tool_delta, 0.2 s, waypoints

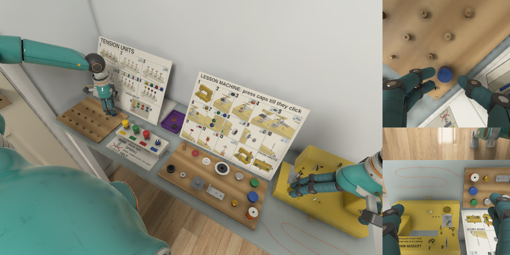R 339 411 142, 0 100 0, -90 0 44, 126, tips 0 -75 146, 12 74 147, -12 74 147. L -344 616 637, 0 100 0, -18 0 98, 34, tips 0 26 145, 12 -24 147, -12 -25 147. Base. Camera 656, 4 75 66, 100 -6 0

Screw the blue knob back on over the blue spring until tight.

R500500500 L500499503t500500500i500500500m500500500
